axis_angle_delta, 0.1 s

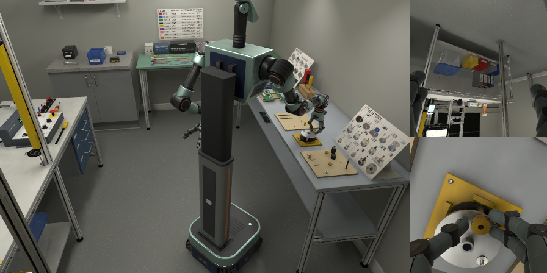R 586 -267 926, 0 -1 -100, -18 -98 1, 25, tips 0 -21 146, 12 21 147, -12 20 146. L -28 298 882, -76 10 -65, -14 -99 0, 126, tips 0 75 145, 12 -74 147, -12 -74 147. Base. Camera -1138 -912 1964, 60 59 -54, 69 -72 -1

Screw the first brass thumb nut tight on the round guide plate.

right position: -0.1 0.0 0.0; rotation: 0.00 0.00 1.00 29.5; gripper: 2.5; thumb: 0.0 0.0 0.0; index: 0.0 0.1 0.0; middle: 0.0 0.0 0.1
left position: 0.0 0.0 0.0
base: 0.0 0.0 0.0
